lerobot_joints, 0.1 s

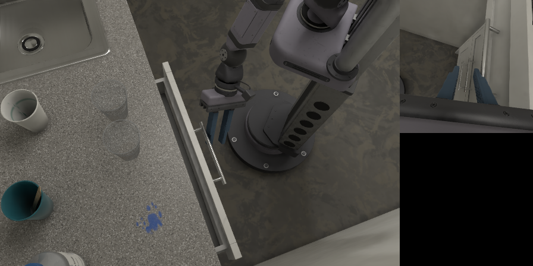R joints -61 31 124 100 24 5, 186 456 297, -15 58 -80, 66 66 36, 35. Torso joints 700. Camera 110 804 1254, 13 -34 -93, -90 -43 3
{"j1.pos": -61.0, "j2.pos": 31.4, "j3.pos": 124.4, "j4.pos": 99.6, "j5.pos": 24.5, "j6.pos": 5.4, "grip.pos": 27, "t1.pos": 700.5}

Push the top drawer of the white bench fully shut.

{"j1.pos": -61.2, "j2.pos": 34.8, "j3.pos": 120.9, "j4.pos": 114.5, "j5.pos": 23.4, "j6.pos": -11.4, "grip.pos": 28, "t1.pos": 700.4}
